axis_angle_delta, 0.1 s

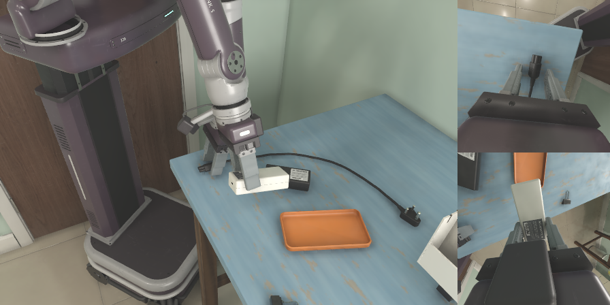R 498 -194 155, 32 -14 -94, 69 -64 33, 47. L 344 -66 15, -15 -17 -97, -78 63 1, 46. Camera 706 -662 666, -35 66 -66, 88 47 0

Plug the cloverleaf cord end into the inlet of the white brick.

right position: 0.0 0.0 0.0; rotation: 0.51 -0.86 -0.02 0.1; gripper: 3.7
left position: 0.0 0.0 0.0; gripper: 0.6
